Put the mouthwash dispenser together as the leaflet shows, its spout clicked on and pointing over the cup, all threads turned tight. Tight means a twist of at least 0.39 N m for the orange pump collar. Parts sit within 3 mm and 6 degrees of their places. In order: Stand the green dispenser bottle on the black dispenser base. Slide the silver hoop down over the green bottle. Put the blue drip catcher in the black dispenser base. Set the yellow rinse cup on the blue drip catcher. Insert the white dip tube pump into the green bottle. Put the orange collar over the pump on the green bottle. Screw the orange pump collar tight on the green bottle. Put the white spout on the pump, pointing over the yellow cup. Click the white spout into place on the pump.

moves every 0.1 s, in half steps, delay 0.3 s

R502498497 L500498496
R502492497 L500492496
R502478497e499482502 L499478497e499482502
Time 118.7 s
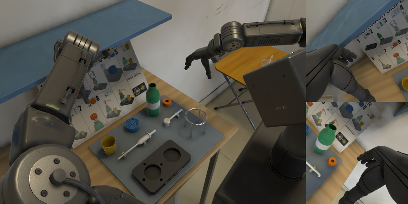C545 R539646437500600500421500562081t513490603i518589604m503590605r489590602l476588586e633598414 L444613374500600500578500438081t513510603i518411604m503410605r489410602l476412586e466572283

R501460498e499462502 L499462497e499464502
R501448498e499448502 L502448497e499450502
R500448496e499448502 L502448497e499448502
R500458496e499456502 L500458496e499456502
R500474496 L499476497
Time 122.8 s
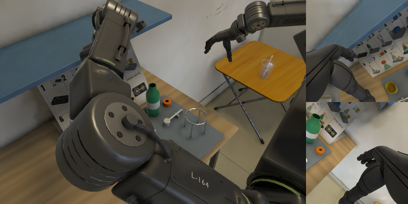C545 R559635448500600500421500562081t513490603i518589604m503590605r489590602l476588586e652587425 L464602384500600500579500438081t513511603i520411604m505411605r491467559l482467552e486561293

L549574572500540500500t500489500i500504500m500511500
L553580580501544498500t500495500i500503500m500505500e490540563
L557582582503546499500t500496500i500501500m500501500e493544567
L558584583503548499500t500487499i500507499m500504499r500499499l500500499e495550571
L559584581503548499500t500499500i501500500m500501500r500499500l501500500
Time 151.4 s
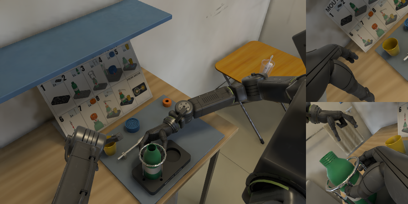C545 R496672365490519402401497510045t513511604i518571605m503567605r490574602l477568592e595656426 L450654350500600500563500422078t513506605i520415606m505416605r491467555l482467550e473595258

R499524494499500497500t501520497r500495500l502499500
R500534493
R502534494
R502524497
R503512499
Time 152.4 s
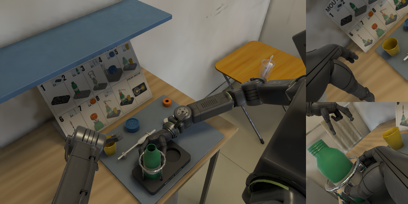C545 R496679364490519402400499510045t513511604i518571605m504567605r490574602l478567592e594660423 L450654350500600500563500422078t513506605i520415606m505416605r491467555l482467550e473595258

Rt500499500i500501500m500501500r500501500l500501500
Ri500501500m500501500r500502500l500502500
Rt500499500i500502500m500502500r500502500l500503500
R502498504t500499500i500502500m500502500r500502500l500503500
R506494528t500495500i500505500m500506500r500505500l500508499
R506490554503502499500t500497501i500502501m500504500r500502500l500506500
R503490569511502498500t500493500i500506500m500509499r500507500l500508498
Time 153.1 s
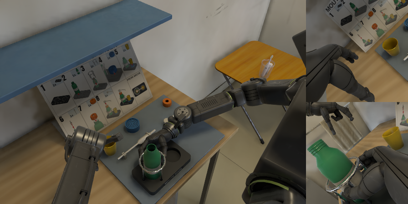C545 R496679364490519402400499510052t513508604i518574605m503570605r490577602l477570592e594660423 L450654350500600500563500422078t513506605i520415606m505416605r491467555l482467550e473595258

R496492569519504496500t500490501i500509501m500512499r500511500l500509497e499452535
R489496562531506492500t500491500m500510499r500508500e486436541
R481498552538508489500t500495500i500502500m500504500r500503499e476422544
R478498545544508488500m500499500r500498499
R476498544545508489500r500497500
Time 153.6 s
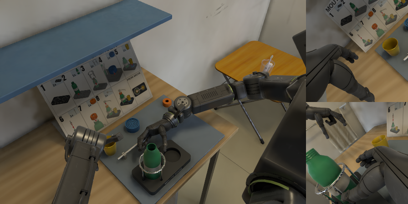C545 R495678377489529405401501512077t512495605i518585605m503586605r489589603l477581589e595652429 L450654350500600500563500422078t513506605i520415606m505416605r491467555l482467550e473595258

R476498544547508490500r500497500
R475500543548508488500
R476500541548508488500
R476500541546510487500
R476500541545510489500e436384492
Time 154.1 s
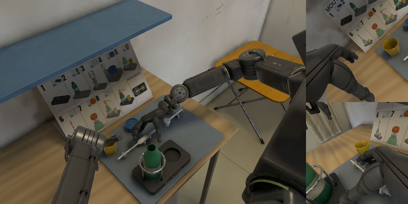C545 R490680387487560421402504519078t512494604i518584605m503585605r490585602l477583588e587633437 L450654350500600500563500422078t513506605i520415606m505416605r491467555l482467550e473595258

R475500543546510487500
R475500543548508488500
R475500543548508488500
R476502541548510488500
R476502541547510490500
